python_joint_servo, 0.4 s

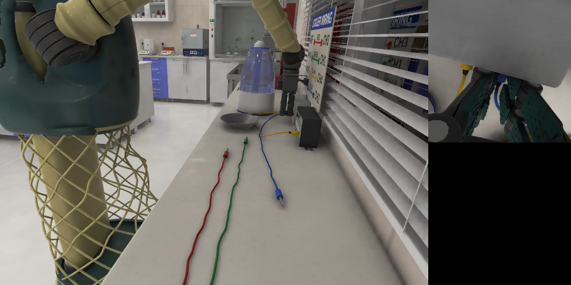R joints 123 -10 30 81 -27 -48 49, 795 130 952, -1 -1 -100, -10 -100 1, 13. Torso joints 686. Base. Camera 591 -979 1243, -9 92 -38, 100 10 1
arm.servo_j([2.144, -0.170, 0.519, 1.406, -0.475, -0.839, 0.863])
arm.gripper.move(0.013)
torso.move(0.686)
base.move(0.000, 0.000, 0.000)

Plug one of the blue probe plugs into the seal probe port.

arm.servo_j([2.133, -0.171, 0.514, 1.381, -0.477, -0.844, 0.855])
arm.gripper.move(0.000)
